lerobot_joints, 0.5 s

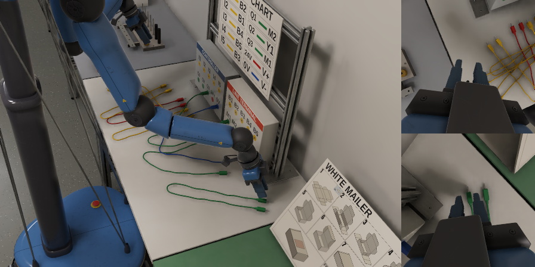R joints 30 16 70 -2 -61 6, 545 -497 52, 34 -24 -91, -58 -82 0, 22. L joints 40 -3 114 29 -100 -64, 425 367 176, 43 -26 -87, -52 -85 0, 26. Torso joints 789. Base. Camera -97 -1372 1182, 32 69 -65, 92 -38 5
{"right_j1.pos": 30.3, "right_j2.pos": 16.2, "right_j3.pos": 69.5, "right_j4.pos": -2.4, "right_j5.pos": -61.1, "right_j6.pos": 5.8, "right_grip.pos": 24, "left_j1.pos": 40.1, "left_j2.pos": -3.2, "left_j3.pos": 114.4, "left_j4.pos": 28.8, "left_j5.pos": -99.6, "left_j6.pos": -63.5, "left_grip.pos": 28, "t1.pos": 789.1, "forward.pos": 0.0, "left.pos": 0.0, "turn_left.pos": 0.0}

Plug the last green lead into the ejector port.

{"right_j1.pos": 30.3, "right_j2.pos": 17.6, "right_j3.pos": 61.4, "right_j4.pos": -2.5, "right_j5.pos": -54.4, "right_j6.pos": 5.9, "right_grip.pos": 21, "left_j1.pos": 40.1, "left_j2.pos": -3.2, "left_j3.pos": 114.4, "left_j4.pos": 28.7, "left_j5.pos": -99.6, "left_j6.pos": -63.5, "left_grip.pos": 28, "t1.pos": 789.2, "forward.pos": -0.1, "left.pos": 0.0, "turn_left.pos": 0.0}
